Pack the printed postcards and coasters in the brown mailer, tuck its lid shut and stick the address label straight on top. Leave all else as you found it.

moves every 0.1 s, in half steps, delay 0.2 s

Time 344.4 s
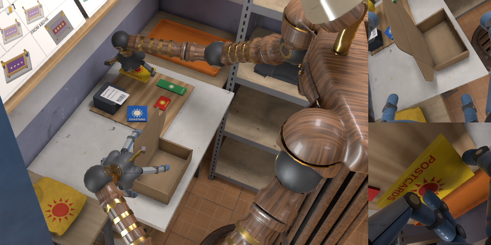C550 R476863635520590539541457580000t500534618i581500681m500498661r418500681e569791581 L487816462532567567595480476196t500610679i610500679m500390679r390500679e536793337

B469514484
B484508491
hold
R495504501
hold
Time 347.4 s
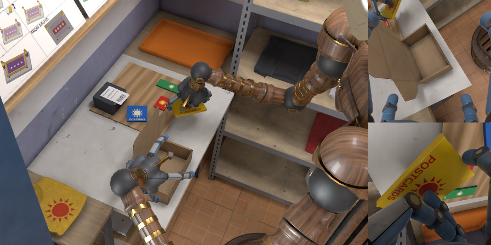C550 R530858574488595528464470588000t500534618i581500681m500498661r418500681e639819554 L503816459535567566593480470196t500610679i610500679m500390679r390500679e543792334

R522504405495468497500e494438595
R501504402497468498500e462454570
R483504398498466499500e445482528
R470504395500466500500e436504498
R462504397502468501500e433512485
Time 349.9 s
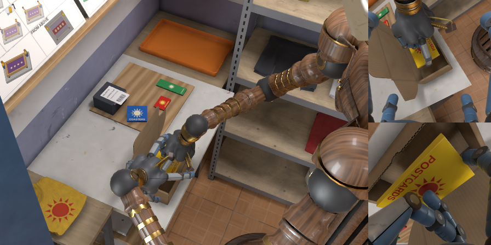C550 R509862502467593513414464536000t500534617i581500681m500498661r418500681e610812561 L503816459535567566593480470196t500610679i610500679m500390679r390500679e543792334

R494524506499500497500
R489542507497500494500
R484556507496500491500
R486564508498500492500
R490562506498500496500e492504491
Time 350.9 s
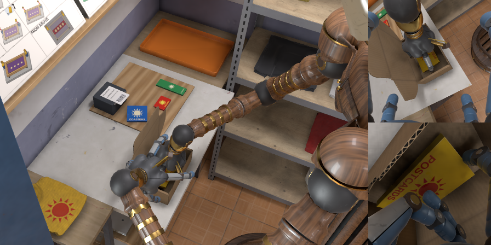C550 R504886504475596511411473537000t500534617i581500681m500498661r418500681e608814557 L503816459535567566593480470196t500610679i610500679m500390679r390500679e543792334

R500508500
R502504501
hold
hold
hold
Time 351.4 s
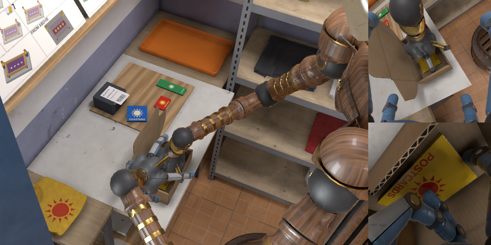C550 R504888504474596510411472537000t500534618i581500681m500498661r418500681e608815556 L503816458535567566593480470196t500610679i610500679m500390679r390500679e543792334

Rt500500504i510500499m500493495r490500499
Ri513500498r487500498
Ri513500498r487500498
Rt500500504i509500499r491500499
Rt500500505i502500500r498500500
Ri499500500r502500500
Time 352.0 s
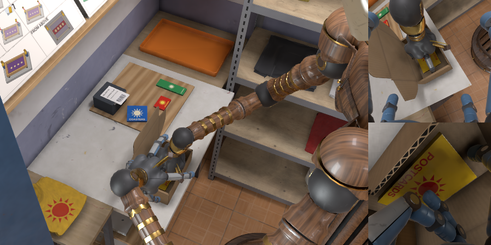C550 R504888504474596511411472537000t500534617i592500680m500498660r408500680e608815556 L503816458535567566593480470196t500610679i610500679m500390679r390500679e543792334

Ri497500500
Rt500500502
Rt500500501
Rt500500501
Rt500501500
Rt500501500m500493495
hold
R503490499
R504476500
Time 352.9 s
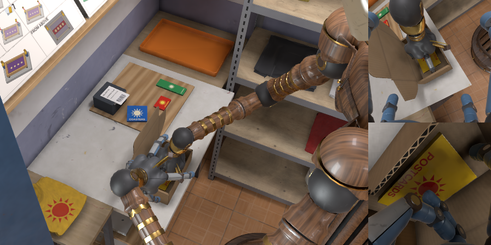C550 R504888504474596511411472537000t500533618i593500679m500497660r407500679e608815556 L503816458535567566593480470196t500610679i610500679m500390679r390500679e543792334

R510454499
R516434496501500503500e499492513
R526424499503502506500e507490520
R537422508503504506500e515492522
R548438530502508504500
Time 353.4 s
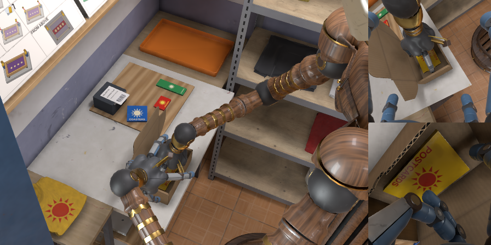C550 R505879504473596511412471537000t500533618i593500679m500497660r407500679e609814558 L503816458535567566593480470196t500610679i610500679m500390679r390500679e543792334

R555458552502514501500
R559472571501518498500
R560482580501520498500
R557488590501520498500e565478540
R550492593501520498500e562474540
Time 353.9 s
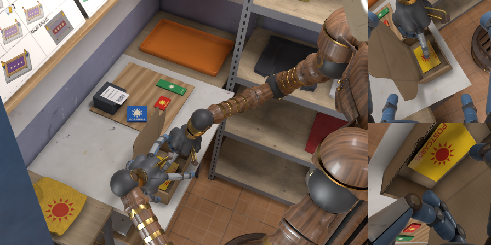C550 R520863516471594516418467546000t500533618i593500679m500497660r407500679e625811568 L503816458535567566593480470196t500610679i610500679m500390679r390500679e543793334

R541494597501520498500
R534496598502520501500
R528496599502518501500
R524496599502514501500
R504498597502508501500
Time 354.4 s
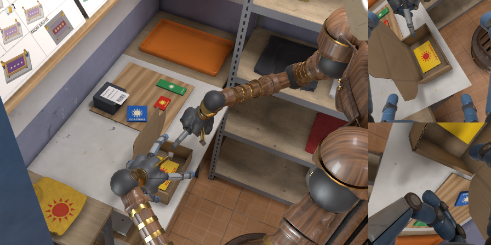C550 R532862542473594521428466560000t500533618i593500679m500497660r407500679e644804577 L503816459535567566593480470196t500610679i610500679m500390679r390500679e543792334

R485500595
R468502592502496501500
R457502591503490502500e484470532
R449502581504486505500e476468534
R446502570504484505500
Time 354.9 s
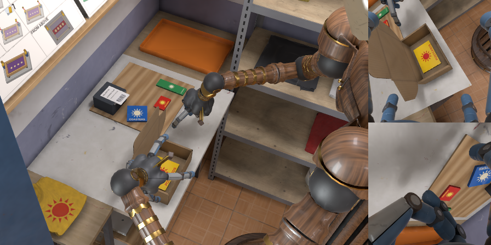C550 R530862567474594523430465563000t500533618i593500679m500497660r407500679e648798583 L503816459535567566593480470196t500610679i610500679m500390679r390500679e543792334

R437502549502476504500
R429504531501470505500
R425506519501466505500e445470524
R423504514501464505500e439466525
R425506510501462505500e439470518
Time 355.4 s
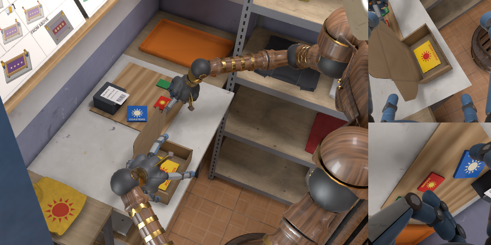C550 R511864585467592518419462545000t500533618i592500679m500497660r407500679e635788592 L503816459535567566593480470196t500610679i610500679m500390679r390500679e543792334

R430508506501462505500e442474513
R436508498501464505500e444474509
R441510494501464505500
R447510492500464504500
R452510491500468504500
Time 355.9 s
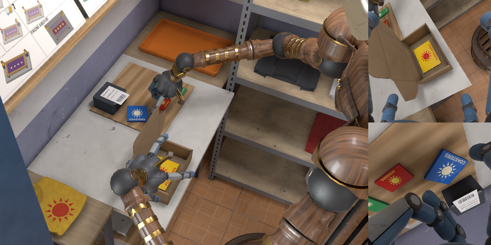C550 R492866587460591508410459517000t500533618i592500679m500497660r407500679e622782596 L503816459535567566593480470196t500610679i610500679m500390679r390500679e543792334

R465506493500476504500
R478502494500484504500
R490500497501492503500
hold
hold
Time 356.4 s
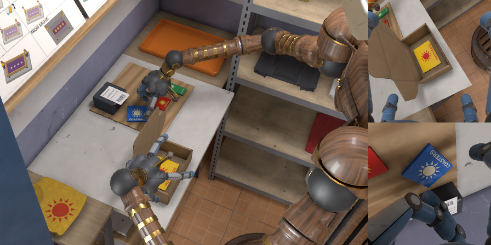C550 R480869586456590497410456493000t500533618i592500679m500497660r407500679e611778596 L503816459535567566593480470196t500610679i610500679m500390679r390500679e543792334

hold
hold
hold
R503498495
hold
hold
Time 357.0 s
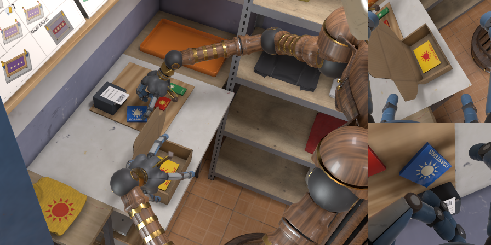C550 R479869586456590497410456493000t500533618i592500679m500497660r407500679e611778596 L503816459535567566593480470196t500610679i610500679m500390679r390500679e543792334

R502498497
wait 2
Ri487500502r513500502
hold
Ri487500501r513500501
Ri491500500r509500500
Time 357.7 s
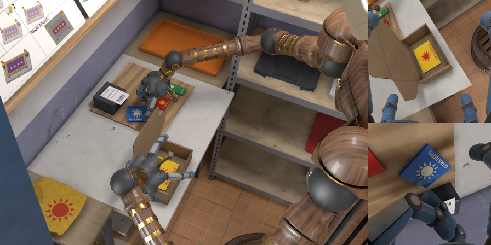C550 R480869586456590497410456493000t500533618i587500680m500497660r413500680e611778596 L503816459535567566593480470196t500610679i610500679m500390679r390500679e543792334

Ri494500499r507500499
Rt500501501i495500499r506500499
Rt500501502i495500499r505500499
Ri495500499r505500499
Rt500501503r503500499
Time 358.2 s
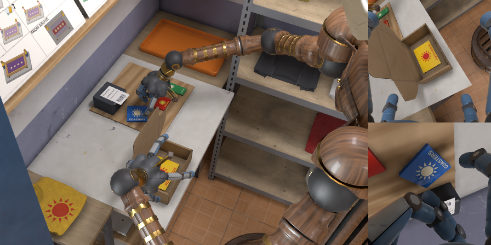C550 R480869586456590497410456493000t500533618i574500680m500497660r426500680e611778596 L503816459535567566593480470196t500610679i610500679m500390679r390500679e543792334

Rt500501504
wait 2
R499508497
R494522499e479504493
R488538497e470510485
R482548499e465516477
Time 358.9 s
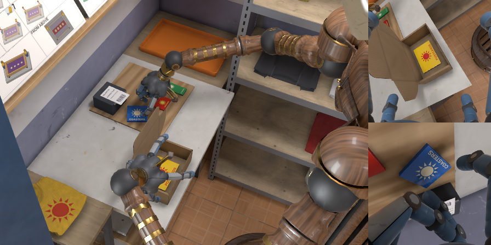C550 R479871586456590496410456493000t500534617i570500679m500497660r430500679e610779595 L503816459535567566593480470196t500610679i610500679m500390679r390500679e543793334

R481550496
R481542496
R487532495
R490524497
R494514499
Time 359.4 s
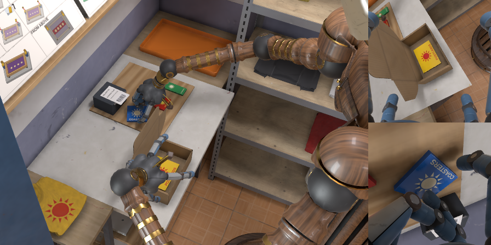C550 R474883586457590496410456493000t500534617i570500679m500497660r430500679e603782591 L503816459535567566593480470196t500610679i610500679m500390679r390500679e543792334

R495508497t500500504
Rt500500505
hold
hold
hold
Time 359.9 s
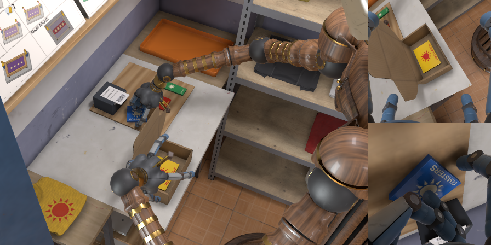C550 R472887586456590497410456493000t500534617i570500679m500497660r430500679e600784588 L503816459535567566593480470196t500610679i610500679m500390679r390500679e543793334

hold
R503496499
Rt500500504
hold
Rt500501504
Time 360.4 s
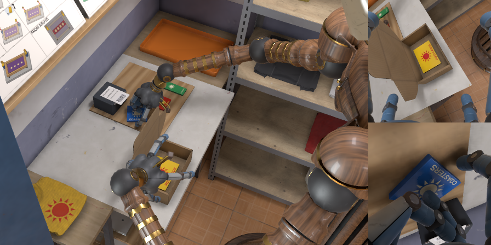C550 R472887586456590497410456493000t500534617i570500679m500497660r430500679e600784588 L503816459535567566593480470196t500610679i610500679m500390679r390500679e543793334

hold
Ri489500499r510500500
Ri495500502r505500502
Ri495500502r505500502
Ri495500502r505500502
Rt500500505i495500502r505500502
Ri495500502r505500502
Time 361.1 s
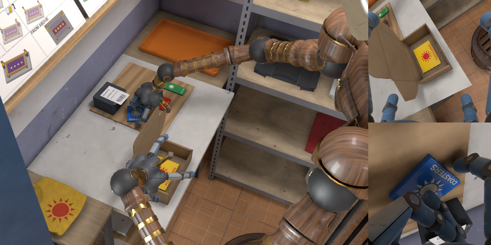C550 R472887586456590497410456493000t500534617i564500681m500498660r436500681e600784588 L503816459535567566593480470196t500610679i610500679m500390679r390500679e543793334

Ri495500502r505500502
Ri495500502r505500502
Ri495500502r505500502
Ri495500502r505500502
Rt500500504i495499501r505500501
